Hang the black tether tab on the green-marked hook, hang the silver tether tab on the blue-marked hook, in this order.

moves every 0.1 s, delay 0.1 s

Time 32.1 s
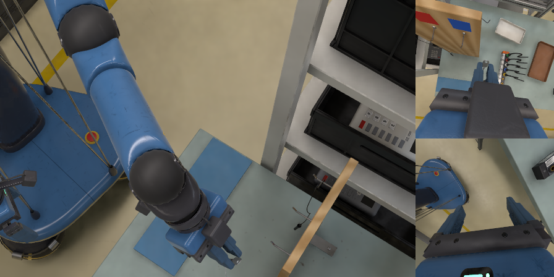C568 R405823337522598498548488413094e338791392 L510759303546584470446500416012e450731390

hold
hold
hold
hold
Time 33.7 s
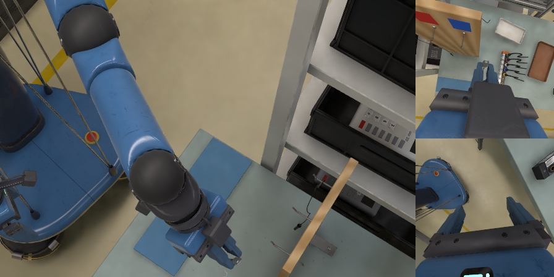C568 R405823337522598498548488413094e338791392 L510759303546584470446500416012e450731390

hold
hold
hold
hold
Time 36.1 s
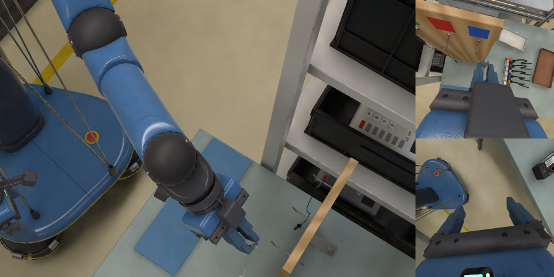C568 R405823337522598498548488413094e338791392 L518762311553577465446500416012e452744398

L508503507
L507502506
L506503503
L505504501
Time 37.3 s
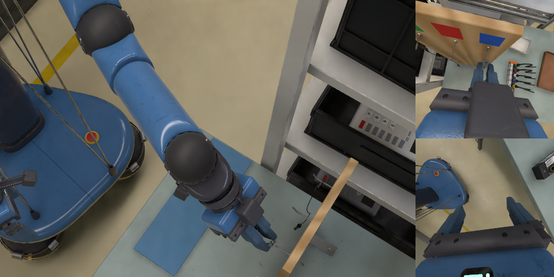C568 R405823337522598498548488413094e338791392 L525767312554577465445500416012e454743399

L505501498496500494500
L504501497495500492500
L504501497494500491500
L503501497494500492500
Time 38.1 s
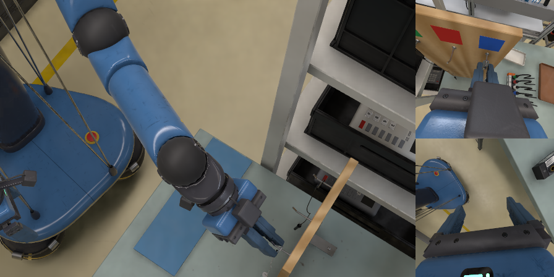C568 R405823337522598498548488413094e338791392 L528768310566561457446500416012e451751403

hold
hold
hold
L499499500500500500524
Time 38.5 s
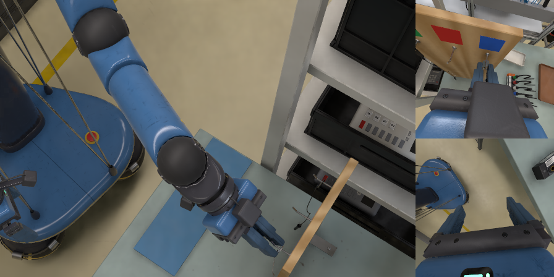C568 R405823337522598498548488413094e338791392 L529768310566561457446500416012e451751403

hold
hold
hold
hold
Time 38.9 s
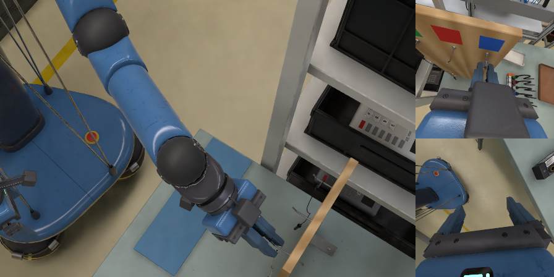C568 R405823337522598498548488413094e338791392 L528768310566561457446500416023e451751403

hold
L499499501
L495499504
L488498508500500500504
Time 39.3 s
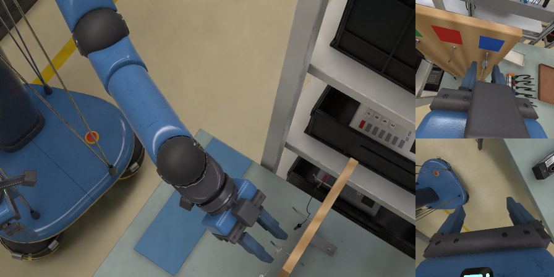C568 R405823337522598498548488413094e338791392 L528768310566561457446500416036e450752403

L479496514
L471495520500500500525
L464498525
L460501527500500499540
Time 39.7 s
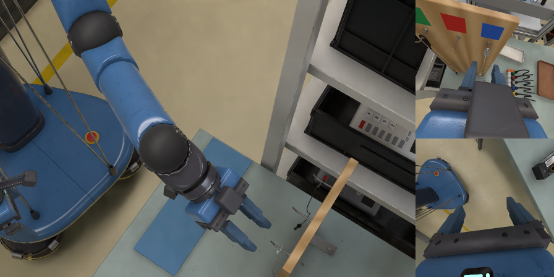C568 R405823337522598498548488413094e338791392 L520767315566561456445499416036e446759407

L461503527501500499539
L466504523501500500533
L476504516
L487503509
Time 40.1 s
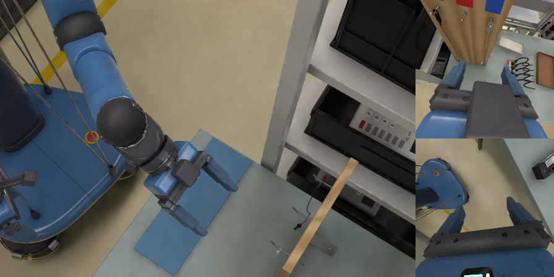C568 R405823337522598498548488413094e338791392 L502768327566561456445500417094e435772417

L494501504
hold
hold
hold
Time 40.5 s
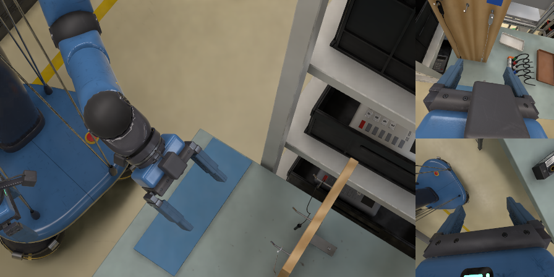C568 R405823337522598498548488413094e338791392 L499768329566561457445500416094e434773418

L500500500
hold
hold
hold
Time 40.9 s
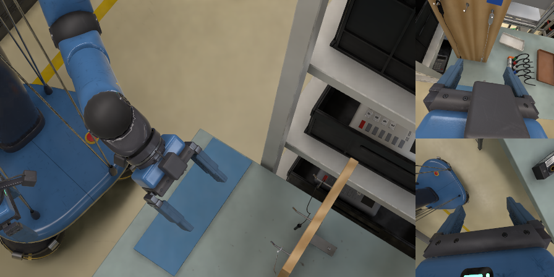C568 R405823337522598498548488413094e338791392 L499768329566561457445500416094e434773418

hold
hold
hold
hold
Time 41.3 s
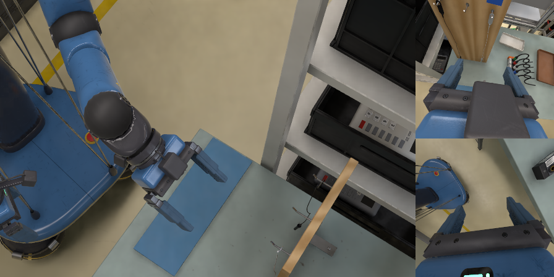C568 R405823337522598498548488413094e338791392 L499768329566561457445500416094e434773418

done
